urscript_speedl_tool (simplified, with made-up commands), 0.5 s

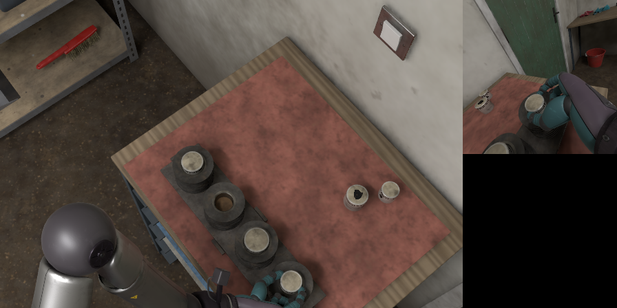R 106 1241 245, 54 55 64, 79 -6 -61, 23, tips 20 20 124, 19 72 126, 6 45 62, -10 43 56, -22 41 51. Camera 1329, -1 92 39, 100 1 0

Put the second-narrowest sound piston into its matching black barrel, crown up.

speedl(in_tool([0.020, 0.004, -0.007, 0.05, -0.01, 0.07]), a=5)
rq_move(171)
set_thumb([0.005, -0.075, 0.018])
set_index([0.000, 0.071, 0.021])
set_middle([0.000, 0.000, 0.002])
set_ring([0.000, 0.000, 0.000])
set_little([0.000, 0.000, 0.000])
